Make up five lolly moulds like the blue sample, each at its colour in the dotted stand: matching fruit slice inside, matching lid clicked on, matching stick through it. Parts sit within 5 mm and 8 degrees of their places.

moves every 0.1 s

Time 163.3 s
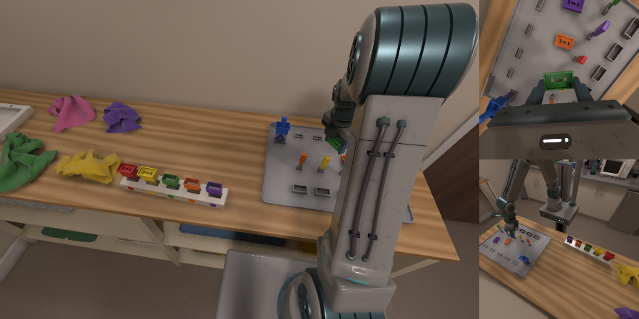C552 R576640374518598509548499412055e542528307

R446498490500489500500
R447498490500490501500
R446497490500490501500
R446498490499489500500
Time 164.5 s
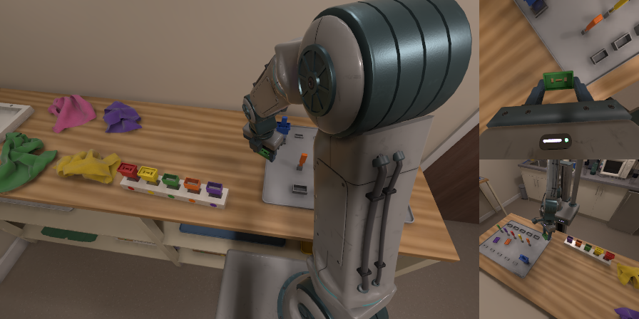C552 R518638363513598515578499438055e525521291

hold
R496499499500499500500
R477499496500495500500
R457498492500492500500
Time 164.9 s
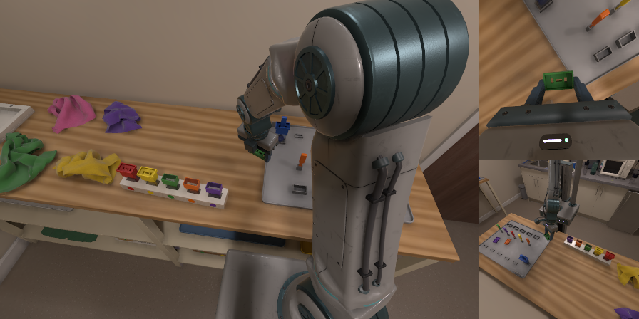C552 R512638362512598516581499442055e524521291

R447498490500490500500
R445498490500489500500
R446498490500489500500
R446498489500489500500
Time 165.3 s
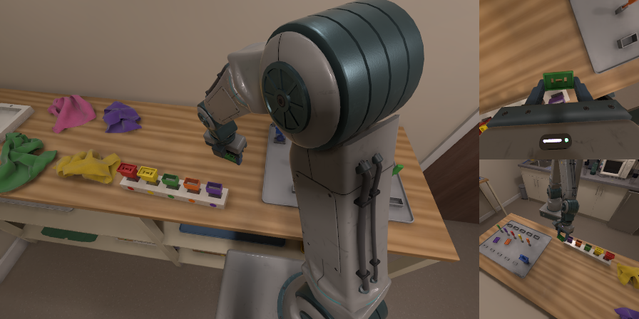C552 R488637357510598518589499455055e517522290

R446499489500489500500
R446498490500490501500
R446498490500490501500
R446499490500490500500
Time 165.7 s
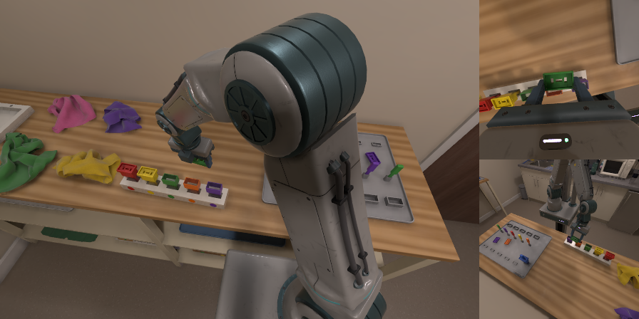C552 R465636353507598519595499470055e509525290

R446501489500491500500
R448504490500493501500
R455509491500496501500
R464513492500498500500
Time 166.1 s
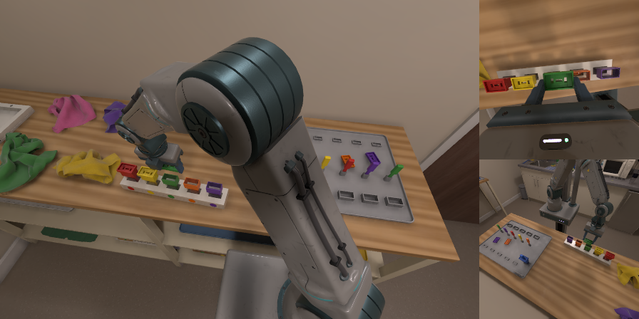C552 R444638349505598519597499478055e498531292

R480517496
R494518499
R501513500
R501506500
